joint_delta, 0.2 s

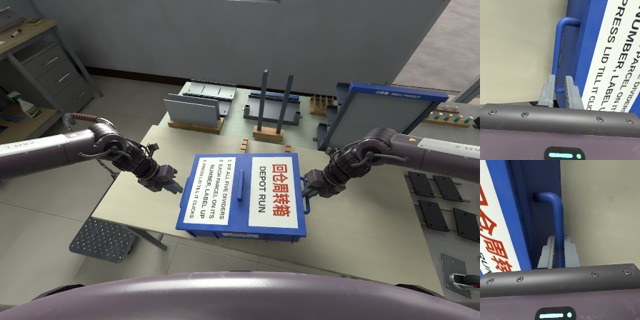R joints 92 64 -120 108 -49 7 -45, 419 -229 905, 0 34 -94, -5 -94 -34, 12. L joints 88 61 -115 102 -49 12 -53, 440 222 901, -2 -40 -92, -4 -92 40, 14. Torso joints 812. Base. Head 0 54. Camera 131 -1 1513, 58 0 -81, 0 -100 0

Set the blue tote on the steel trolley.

R505504500504496502493488 L489490500457514543462510 B500500500
